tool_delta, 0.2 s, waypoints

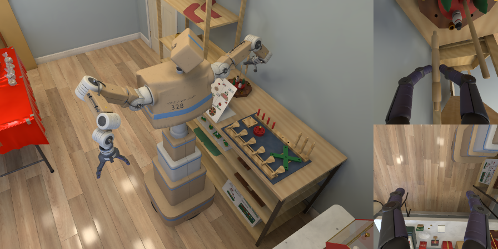R -330 1072 735, 0 100 0, 86 0 51, 126, tips 0 -74 146, 0 74 147. L 512 1200 1849, -17 68 71, -97 0 -23, 11, tips 0 14 146, 0 -14 146. Base. Camera 1417, 1 72 70, 100 -2 0

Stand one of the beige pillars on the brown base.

R500500500500500500500i500500500 L521503532488494490489t500485493i500524488 B500500500
